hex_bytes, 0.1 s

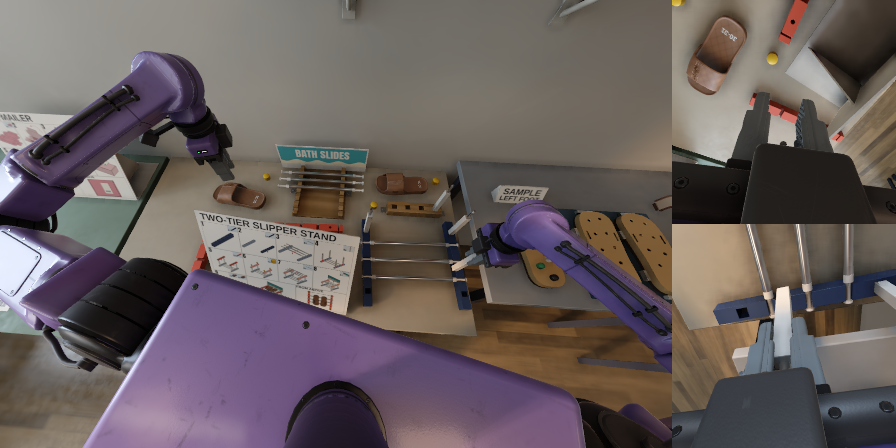R 373 584 192, 0 100 1, 4 -1 100, 15. L -266 427 364, 0 100 0, 22 0 -98, 26. Base. Head 17 63. Camera 749, 0 89 45, 100 0 0

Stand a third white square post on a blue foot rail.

7B178580A800800800FF3800800800800800800B9B800800800800800
